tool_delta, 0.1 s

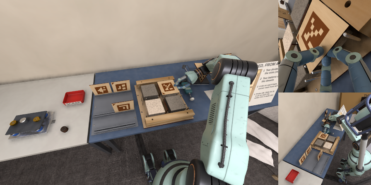R 273 564 495, -80 57 -21, 55 83 14, 3, tips 0 -10 146, 7 7 147, -5 7 147. Base. Head -12 53. Camera 627, 0 79 61, 100 0 0

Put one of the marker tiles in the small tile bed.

R500502501499500500497t500500499i500497497m499496497 B500500500 E499500
